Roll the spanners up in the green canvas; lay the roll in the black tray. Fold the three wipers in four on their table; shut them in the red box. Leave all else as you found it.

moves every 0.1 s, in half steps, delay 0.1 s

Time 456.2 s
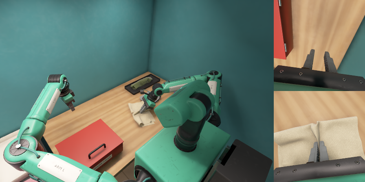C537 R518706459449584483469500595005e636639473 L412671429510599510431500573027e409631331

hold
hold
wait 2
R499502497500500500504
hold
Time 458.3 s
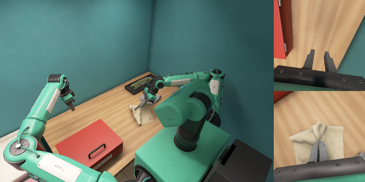C537 R518690459450585484469500595003e638635472 L412671429510599510431500573027e409631331

hold
hold
hold
hold
hold
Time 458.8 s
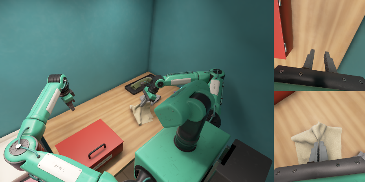C537 R518690459450585484469500595003e638635472 L412671429510599510431500573027e409631331

R497478496500502500500
R495454497499506502500
R487430498499508502500
R481418497499510502500
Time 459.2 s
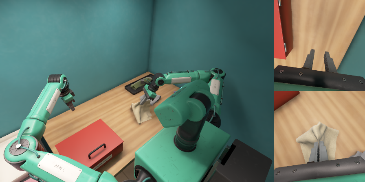C537 R517681459448584485472500596003e638633472 L412671429510599510431500573027e409631331

R474424498499512502500
R469440500499514502500e467466508
R462458501501516503500
R456474503501522503500
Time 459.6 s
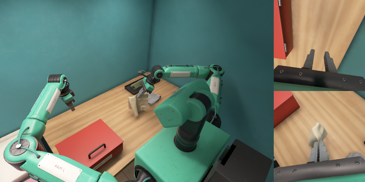C537 R510668459446584490482500598003e632626473 L412671429510599510431500573027e409631331

R448486506501526503500
R438488508501526503500
R429488509501526503500
R423490511501528503500
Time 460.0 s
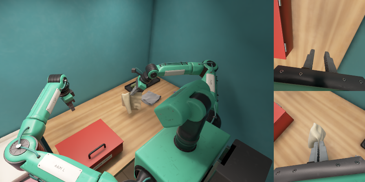C537 R497666462444583501501500600003e619621476 L412671429510599510431500573027e409631331

R419492511501528503500e411466510
R419492511501528503500e409464504
R420492510501528503500e409468500
R424494509501528503500
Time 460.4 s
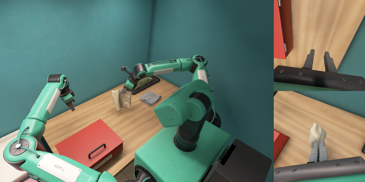C537 R479665465445583512522500598003e600614478 L412671429510599510431500573027e409631331

R428496511501528503500
R432498511501526503500
R434498512502526501500
R437498511502528501500e417484484
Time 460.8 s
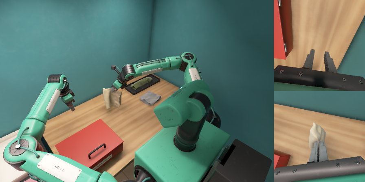C537 R464665468448582523541500591003e583610476 L412671429510599510431500573027e409631331

R437500509502528501500e418486480
R439502510501528503500e419492478
R441504511499528502500
R441504511500526500500
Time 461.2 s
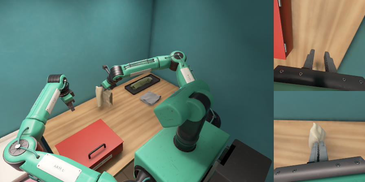C537 R450666471454582534559500581003e566608472 L412671429510599510431500573027e409631331

R446504509500524500500
R456502507502522501500
R468502506502516501500
R479500503502510501500
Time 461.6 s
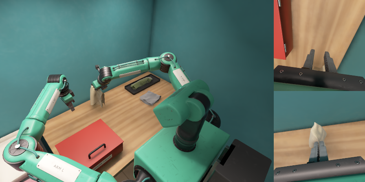C537 R440667473460582541571499570003e553608467 L412671429510599510431500573027e409631331

R490500502499506502500
R500498500
R503498499500500500500
hold
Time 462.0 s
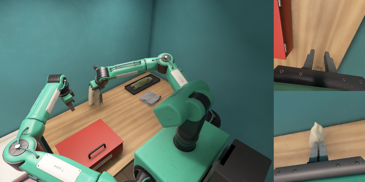C537 R438667474461582542573500568003e551609466 L412671429510599510431500573027e409631331

hold
hold
hold
hold
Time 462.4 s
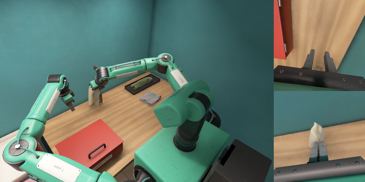C537 R438667474461582542573500569003e551609466 L412671429510599510431500573027e409631330

R506506501499500502500
R511514505496500503500e507510508
R514524512495500506500e514516513
R517530515494500508500e522524520
R521532517491500509500e527528522
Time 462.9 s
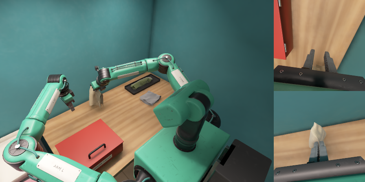C537 R440671475458582540573504569003e555612469 L412671429510599510431500573027e409631331

R523528520491500509500
R525526521490500511500
R525524521490500511500
R527522522490500511500
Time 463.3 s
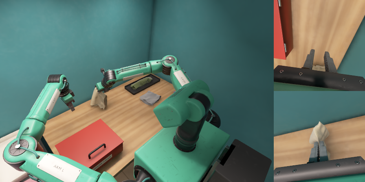C537 R444677479453581535572512568003e561616473 L412671429510599510431500573027e409631331

R526522524491500509500
R526524524491500509500
R525522521491500509500
R525522521490500511500e531522513
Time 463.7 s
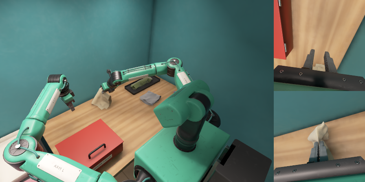C537 R450683485446579529571523567003e572623478 L412671429510599510431500573027e409631331

R527522522490500511500
R527522522491500509500
R525524521491500509500
R525524521491500509500
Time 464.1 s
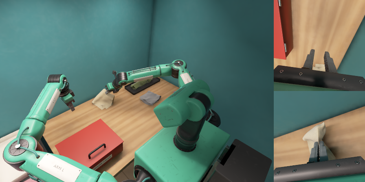C537 R455688490441577523569533565003e580628481 L412671429510599510431500573027e409631331

R525524521491500509500
R523526520492500507500
R523526520494500508500
R523526520493500510500
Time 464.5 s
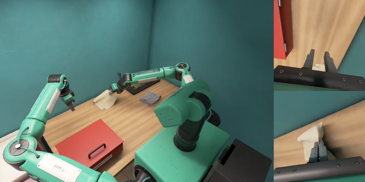C537 R461694495436575519566541562003e587634482 L412671429510599510431500573027e409631331

R525524521491500509500
R527522522493500505500e521516502
R527520522496500505500
R523516520497500505500
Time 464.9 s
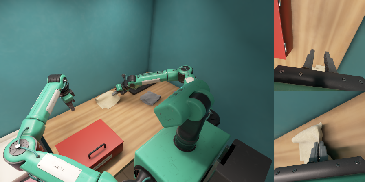C537 R466700500432572515564548560003e594638483 L412671429510599510431500573027e409631331

R522514518496500505500
R516510512
R512506508499500502500
R505502503499500502500
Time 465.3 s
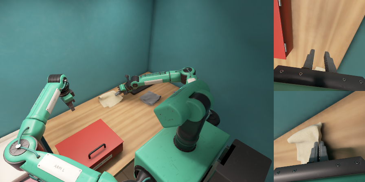C537 R470703504430571513563551559003e597640483 L412671429510599510431500573027e409631331

hold
hold
hold
R503498499500500500510
R504500500500500500519
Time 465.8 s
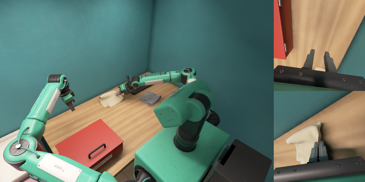C537 R470703504430570513562552559003e598641483 L412671429510599510431500573027e409631331

R504502500
R506500501
R514484503
R524466501501500498504
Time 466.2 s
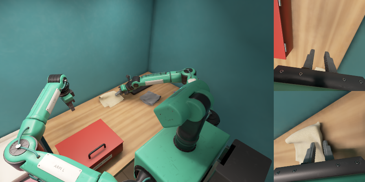C537 R472704505430570513562552559022e600641483 L412671429510599510431500573027e409631331

R537448498503498495500
R544438493503496488503e527466495
R548434488505496480500e521458494
R546436483506494474500e510454494
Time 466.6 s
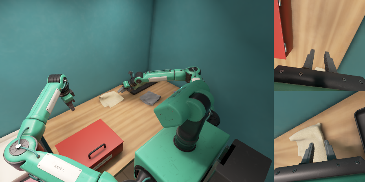C537 R480693504434574513564547561029e607634481 L412671429510599510431500573027e409631331

R543440481506494470500
R539446479502494468505
R538454481500494469500
R538458481500494469500
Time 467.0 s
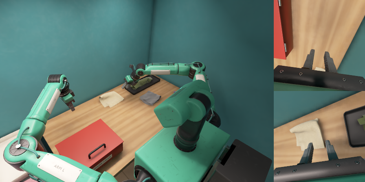C537 R489681501451586513570530565034e607625480 L412671429510599510431500573027e409631331

R534466481499494470500
R526472484499496475500
R520480487498498481500
R513488491498498486503
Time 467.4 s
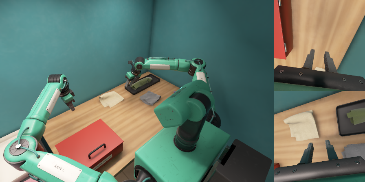C537 R495674497468594511572517567034e605620479 L412671429510599510431500573027e409631331

R507494495
R502496496
hold
hold
hold
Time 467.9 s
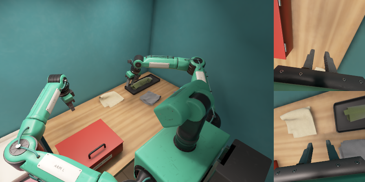C537 R496673497472596509572514568037e604619479 L412671429510599510431500573027e409631331

hold
R521500503502500496500
R541500511501500494500e521498497
R565498518500500491500e536500495
R580498524501500489500e547506494
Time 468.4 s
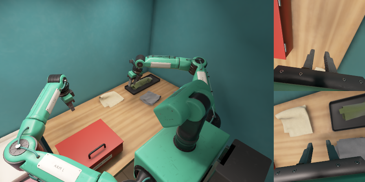C537 R504673499476597510573511568037e609619478 L412671429510599510431500573027e409631331

R587502527500500487500e547512494
R589504528500500487500e548512492
R587504527500500487500e547508490
R588502525502500487500
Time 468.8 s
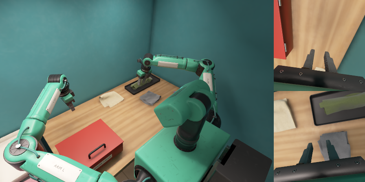C537 R523674505485598510573505568037e621621476 L412671429510599510431500573027e409631331

R588504525501500485500
R588506525501500485500
R585506526502500487500
R585506526501500489500
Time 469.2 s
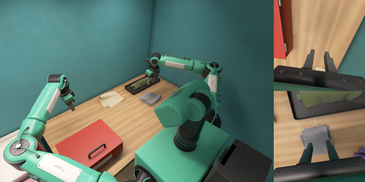C537 R542676511494599510573497568037e632625473 L412671429510599510431500573027e409631331

R584508524501500489500e538512485
R586512524502500487500
R586516524502500487500
R583520525501502489500
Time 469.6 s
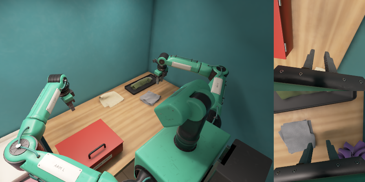C537 R560679517502599511572491568037e642629469 L412671429510599510431500573027e409631331

R583522525501502489500
R581522522503500490500
R573522518503500490500
R563518517502500492500
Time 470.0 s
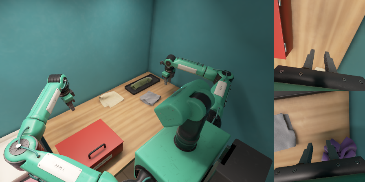C537 R576684522508599512572486568037e648634466 L412671429510599510431500573027e409631331

R549514513501500494500
R534510508
R516502503
R505498498501500498500
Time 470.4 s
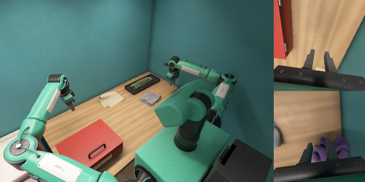C537 R585687525512599512572483568037e653638463 L412671429510599510431500573027e409631331

hold
R499498497
hold
hold
R504502497499500502500
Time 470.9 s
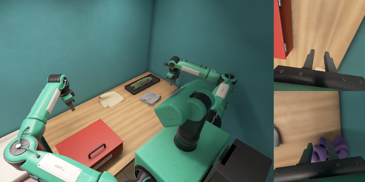C537 R585687525512598512571483568037e653638463 L412671429510599510431500573027e409631331

R511508496498500504505
R515516496498500508500
R518520495497500510506
R518524495497500510500
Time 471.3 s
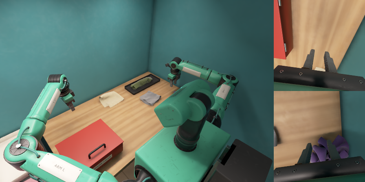C537 R588691524507599510572487568046e656640460 L412671429510599510431500573027e409631331

R515524496497500510504
R513526497497500510500
R510526498497500510500
R510526498498500508500
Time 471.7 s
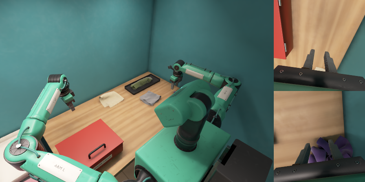C537 R591697524500600508573494568050e660643457 L412671429510599510431500573027e409631331

R508526497499500506500
R506526496
R506528496
R505526498
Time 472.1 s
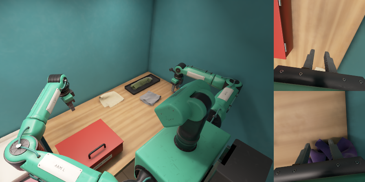C537 R592702524497600508573497568050e661644456 L412671429510599510431500573027e409631331

R505522498
R503516499
R501510498
R499504497
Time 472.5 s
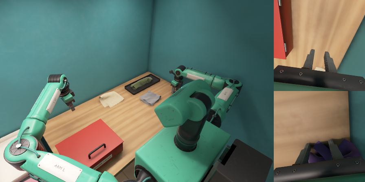C537 R593708524498600508573497568050e661644456 L412671429510599510431500573027e409631331

hold
hold
R499496497500500500494
hold
hold
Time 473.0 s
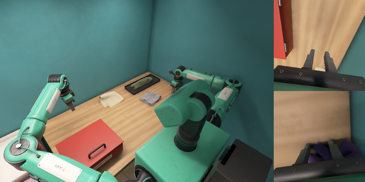C537 R593708524498600507573497568044e661644456 L412671429510599510431500573027e409631331

hold
R502496496500500500494
R502498496
R501498498500500500495
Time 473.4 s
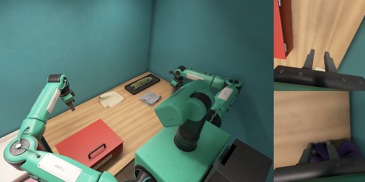C537 R593708524498600507573497568038e661644456 L412671429510599510431500573027e409631331

hold
R499498497500500500497
hold
hold
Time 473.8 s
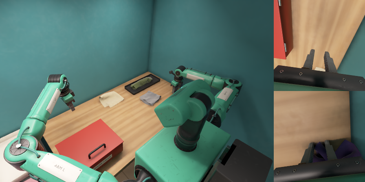C537 R593708524498600507573497568030e661644456 L412671429510599510431500573027e409631331

hold
R501496498502500501494
hold
R499496497500500500497
R499496497
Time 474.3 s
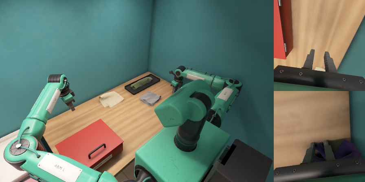C537 R593708524497600508573497568021e661644456 L412671429510599510431500573027e409631331

hold
hold
R502498496501500498494
hold
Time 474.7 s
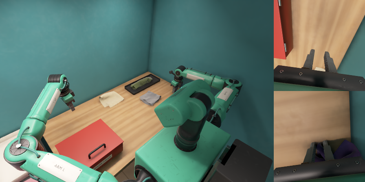C537 R593708524498600507573497568015e661644456 L412671429510599510431500573027e409631331

R499498497500500500497
hold
hold
hold
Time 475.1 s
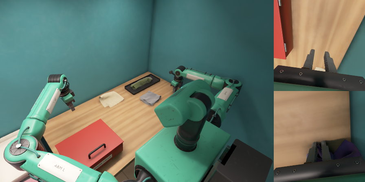C537 R593708524498600507573496568012e661644456 L412671429510599510431500573027e409631331

R499496497500500500496
hold
R501496498502500501497
hold
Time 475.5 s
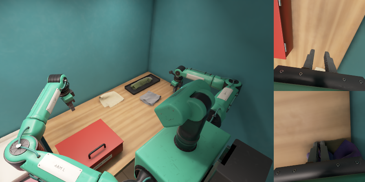C537 R593708524498600508573496568003e661644456 L412671429510599510431500573027e409631331

R500496496500500500504
hold
R499498497500500500497
hold
